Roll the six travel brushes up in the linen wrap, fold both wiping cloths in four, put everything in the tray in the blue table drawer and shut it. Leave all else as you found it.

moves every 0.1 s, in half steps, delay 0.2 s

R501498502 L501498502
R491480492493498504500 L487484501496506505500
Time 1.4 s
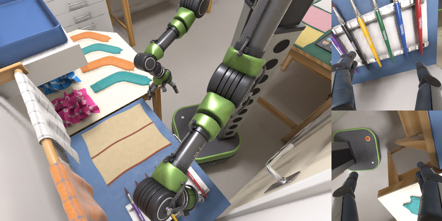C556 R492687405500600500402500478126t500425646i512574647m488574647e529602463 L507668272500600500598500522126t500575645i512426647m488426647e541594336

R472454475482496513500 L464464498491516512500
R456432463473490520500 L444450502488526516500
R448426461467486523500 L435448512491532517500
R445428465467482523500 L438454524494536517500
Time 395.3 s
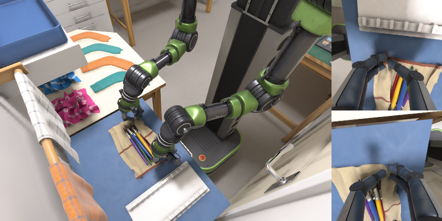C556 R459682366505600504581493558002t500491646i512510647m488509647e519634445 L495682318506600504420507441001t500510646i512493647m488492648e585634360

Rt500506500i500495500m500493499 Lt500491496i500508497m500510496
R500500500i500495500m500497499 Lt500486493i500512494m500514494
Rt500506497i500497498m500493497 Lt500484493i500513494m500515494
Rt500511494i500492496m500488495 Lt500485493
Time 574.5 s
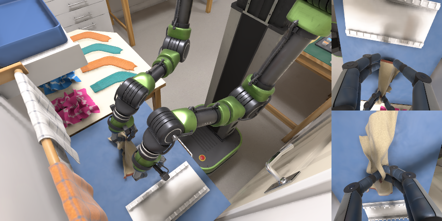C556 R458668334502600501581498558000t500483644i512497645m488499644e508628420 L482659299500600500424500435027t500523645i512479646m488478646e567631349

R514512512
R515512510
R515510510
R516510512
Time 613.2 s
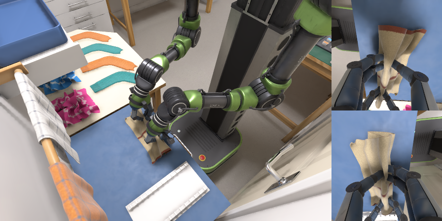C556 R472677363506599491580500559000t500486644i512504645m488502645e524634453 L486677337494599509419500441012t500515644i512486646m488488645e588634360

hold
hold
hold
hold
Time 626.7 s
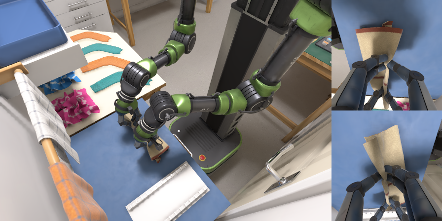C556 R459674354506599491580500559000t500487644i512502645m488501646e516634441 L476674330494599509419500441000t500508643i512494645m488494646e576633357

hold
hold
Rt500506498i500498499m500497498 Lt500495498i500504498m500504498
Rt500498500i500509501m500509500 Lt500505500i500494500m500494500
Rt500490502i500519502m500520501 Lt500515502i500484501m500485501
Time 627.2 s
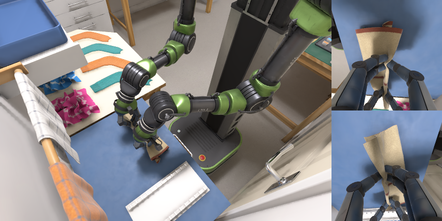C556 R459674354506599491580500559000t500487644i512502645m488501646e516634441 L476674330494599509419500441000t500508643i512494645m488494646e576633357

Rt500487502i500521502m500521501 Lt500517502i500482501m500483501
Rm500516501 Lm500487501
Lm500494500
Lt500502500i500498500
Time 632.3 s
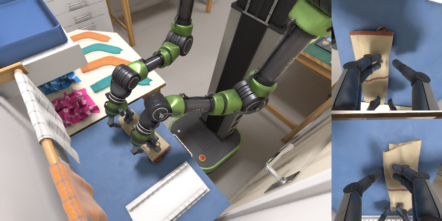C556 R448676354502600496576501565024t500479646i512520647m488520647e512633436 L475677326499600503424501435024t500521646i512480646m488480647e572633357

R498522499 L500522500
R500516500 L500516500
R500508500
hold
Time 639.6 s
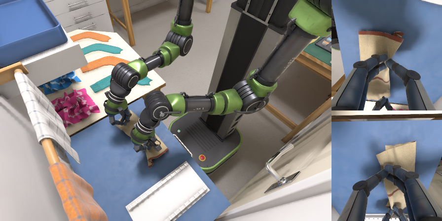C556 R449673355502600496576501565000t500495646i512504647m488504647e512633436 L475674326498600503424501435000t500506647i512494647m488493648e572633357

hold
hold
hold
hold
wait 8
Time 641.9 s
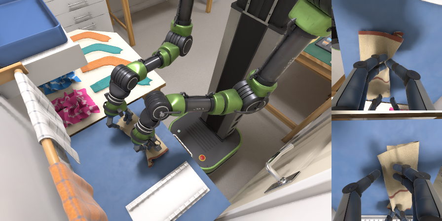C556 R448675354502600496576501565028t500477646i512522647m488521647e512632436 L475674326498600503424501435000t500506647i512494647m488493648e572633357

R498504499
R500502500
R500502500
hold
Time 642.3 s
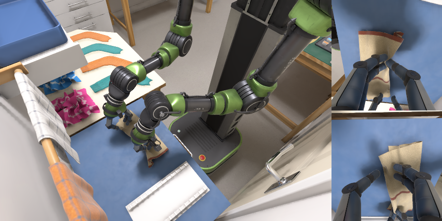C556 R447676353502600496576501565029t500477646i512523647m488522647e511632435 L475674326499600503424501435000t500506647i512494647m488493648e572633357

hold
R502498501
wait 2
R502502501
R502506501
R502514501
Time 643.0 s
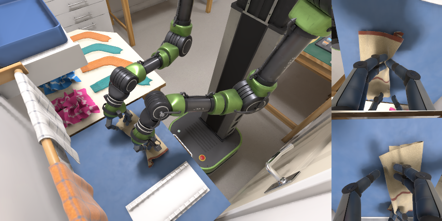C556 R447677353502600496576501565029t500477646i512523647m488522647e511632435 L475674326499600503424501435000t500506647i512494647m488493648e572633357

R502518501
R502522501
R502522501
R502518501
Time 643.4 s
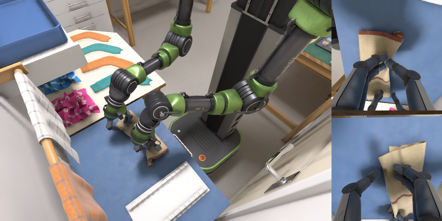C556 R447679353502600496576501565029t500477646i512523647m488522647e511632435 L475674326499600503424501435000t500506647i512494647m488493648e572633357

R502512501
R502506501
hold
hold
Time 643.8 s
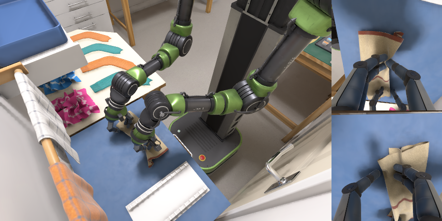C556 R447682353502600496576501565029t500477646i512523647m488522647e511632435 L475674326498600503424501435000t500506647i512494647m488493648e572633357

Rt500505500i500495500m500495500
hold
Rt500505500i500495500m500495500
Rt500506500i500495500m500495500
Rt500505500i500495500m500495500
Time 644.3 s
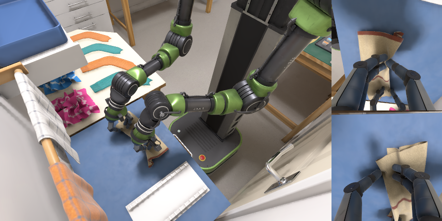C556 R447682353502600496576501565021t500481646i512519647m488518647e511632435 L475674326498600503424501435000t500506647i512494647m488493648e572633357

Rt500506500i500495500m500495500
Rt500506500i500495500m500495500
Rt500506500i500496500m500495500
Rt500506500i500496500m500495500
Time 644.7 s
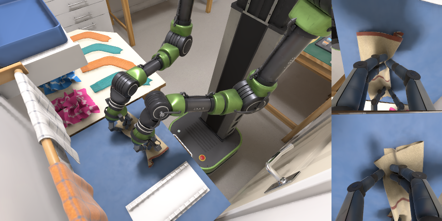C556 R447682353502600496576501565008t500488646i512514646m488512647e511632435 L475674326498600503424501435000t500506647i512494647m488493648e572633357

Rt500506500i500496500m500495500
Rt500506500i500496501m500495500
Rt500506499i500496500m500494499
Rt500505499i500495500m500494499
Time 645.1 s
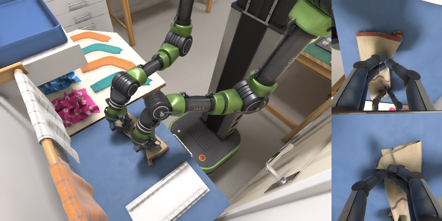C556 R447682353502600496576501565000t500493646i512510646m488508647e511632435 L475674326498600503424501435000t500506647i512494647m488493648e572633357

Ri500494500m500493499
Rt500502499
Rt500504498i500498499m500496498
Rt500510496i500495497m500493496
Rt500514494i500492496m500490495
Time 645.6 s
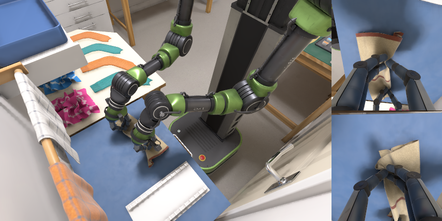C556 R447682353502600496576501565000t500494647i512507647m488506648e511632435 L475674326498600503424501435000t500506647i512494647m488493648e572633357

Rt500515493i500490496m500488495
R502502501
hold
hold
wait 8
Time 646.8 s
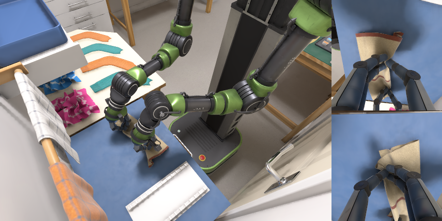C556 R447682353502600496576501565000t500495646i512507647m488506648e511632435 L475674326498600503424501435000t500506647i512494647m488493648e572633357

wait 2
R503498502
R503494502
R505490503
R507484505
R507478505
R507476505
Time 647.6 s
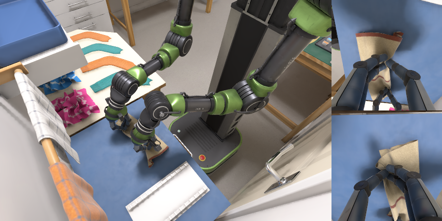C556 R447681353502600496576501565000t500496646i512507647m488506648e511632436 L475674326499600503424501435000t500506647i512494647m488493648e572633357

R507474505
R507476505
R507476505
R507478505
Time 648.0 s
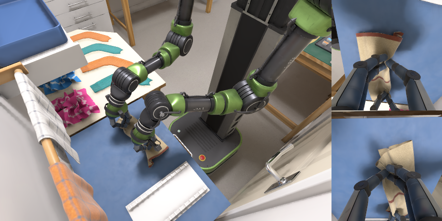C556 R448677354502600496576501565000t500496646i512507647m488506648e512633436 L475674326498600503424501435000t500506647i512494647m488493648e572633357

R505482503
R503486502
hold
hold
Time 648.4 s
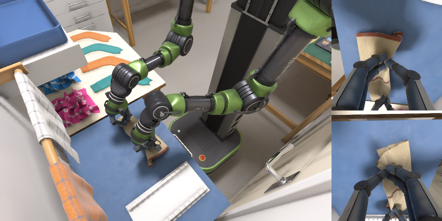C556 R449674355502600496576501565000t500496646i512507647m488506648e512633437 L475674326499600503424501435000t500506647i512494647m488493648e572633357

hold
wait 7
R504496501 L503496502
R506494502 L505494503
R507490505 L508490506
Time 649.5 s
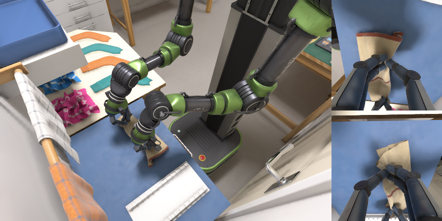C556 R449673355502600496576501565000t500496646i512507647m488506648e512633437 L475674326498600503424501435000t500506647i512494647m488493648e572633357

R508486506 L510486507
R510484507 L511484508
R511484508 L513482509
R511484508 L513482509
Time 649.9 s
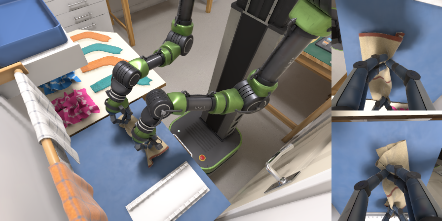C556 R450671355502600496576501565000t500496646i512507647m488506648e513633437 L477672327498600503424501435000t500506647i512494647m488493648e573633357

R510482507 L513482509
R510484507 L511482508
R510484507 L511484508
R508488506 L510486507
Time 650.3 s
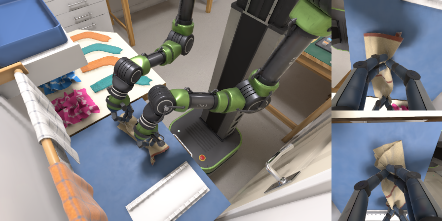C556 R452668357502600496576501565000t500496646i512507647m488506648e514633438 L479669329498600503424501435000t500506647i512494647m488493648e575633358

R505490503 L509490504
R503494502
hold
hold
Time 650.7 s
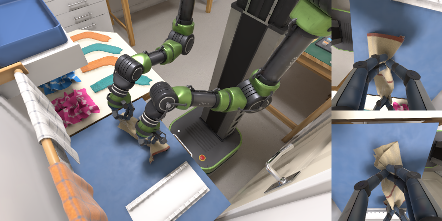C556 R453667357502600496576501565000t500496646i512507647m488506648e514633439 L480667330498600503424501435000t500506647i512494647m488493648e576634358

R502498501
hold
hold
hold
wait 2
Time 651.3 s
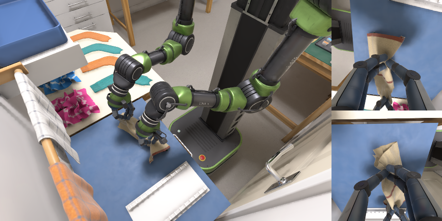C556 R453667358502600496576501565000t500496646i512507647m488506648e514633439 L480667330499600503424501435000t500506647i512494647m488493648e576634358

hold
hold
hold
hold
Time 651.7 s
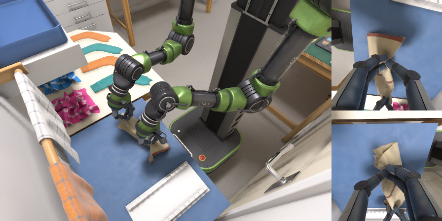C556 R453667357502600496576501565000t500496646i512507647m488506648e514633439 L480667330499600503424501435000t500506647i512494647m488493648e576634358

hold
hold
hold
hold
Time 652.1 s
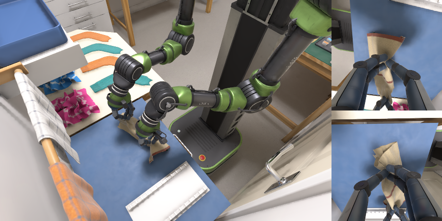C556 R453667357502600496576501565000t500496646i512507647m488506648e514633439 L480667330498600503424501435000t500506647i512494647m488493648e576634358

hold
hold
hold
hold
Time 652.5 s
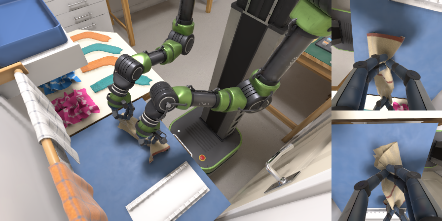C556 R453667357502600496576501565000t500496646i512507647m488506648e514633439 L480667330499600503424501435000t500506647i512494647m488493648e576634358

hold
R505498503 L505498503
R508496506 L508496506
R515494510 L515494510
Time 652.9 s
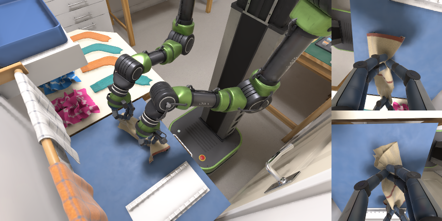C556 R453667357502600496576501565000t500496646i512507647m488506648e514633439 L480667330499600503424501435000t500506647i512494647m488493648e576634358

R520492514 L520492514
R524492517 L524492517
R526492519 L526492519
R526492519 L526492519
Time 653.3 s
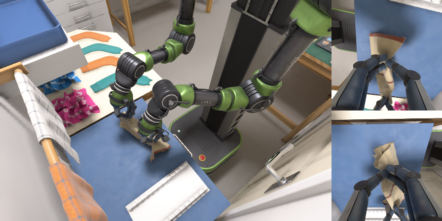C556 R455666359502600496576501565000t500496646i512507647m488506648e515633440 L482666331498600503424501435000t500506647i512494647m488493648e578634358

R526492519 L526490519
R526492519 L526490519
R524492517 L523490516
R520494514 L520494514
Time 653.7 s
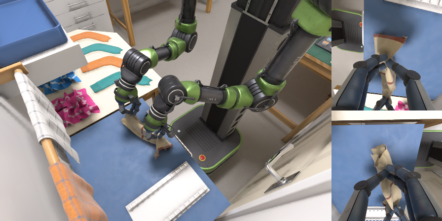C556 R460664363502600496576501565000t500496646i512507647m488506648e518634444 L487664335498600503424501435000t500506647i512494647m488494648e582634359

R514494508 L515496510
hold
hold
L502498501
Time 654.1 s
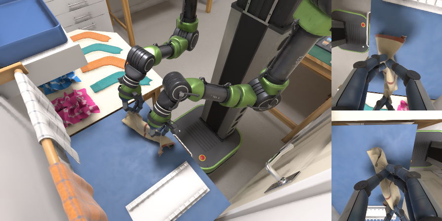C556 R463663365502600496576501565000t500496646i512507647m488506648e520634447 L490664337498600503424501435000t500506647i512494647m488494648e585634360

hold
hold
R502500501 L498498499
R498502499 L495500497
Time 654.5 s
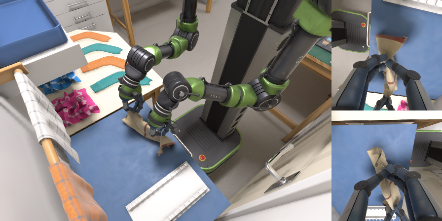C556 R463663365502600496576501565000t500496646i512507647m488506648e520634447 L490664337499600503424501435000t500506647i512494647m488494648e586634360

R495504497 L489500492
R492504494 L485502490
R490504493 L482502487500502500500
R490504493500502500500 L480502486
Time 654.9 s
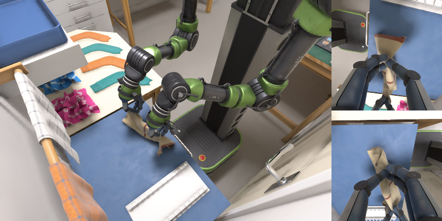C556 R462664364502600496576501565000t500496646i512507647m488506648e520634446 L489664336498600503424501435000t500506647i512494647m488494648e584634360

R490506493 L479502485
R490506493 L479502485
R490506493 L479502485499502502500
R489506495502502501500 L479502485
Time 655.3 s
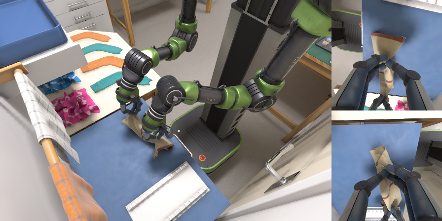C556 R460665363502600497577500564000t500496646i512507647m488506648e519634445 L485664333499600503424501435000t500506647i512494647m488494648e581634359

R490506493 L479502485
R489506492 L480502486
R489506492 L480502486500502500500
R489506492 L479500485
